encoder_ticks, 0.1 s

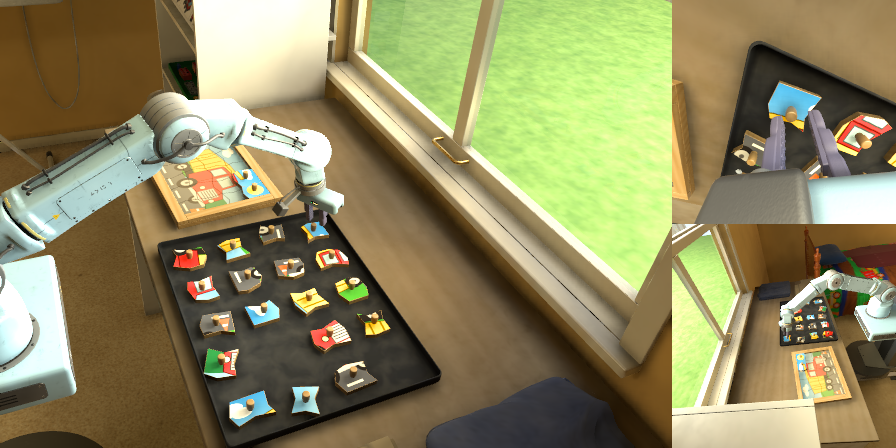R joints -8 61 7 61 -19 58 -37, 741 149 814, 13 9 -99, 57 -82 0, 25. Torso joints 468. Base. Camera 254 -912 1689, 37 70 -61, 91 -41 7
1953,2745,2123,2741,1837,2708,1625,25,468,0,0,2048

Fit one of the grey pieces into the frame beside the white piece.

1951,2749,2123,2740,1837,2705,1628,25,468,0,0,2048
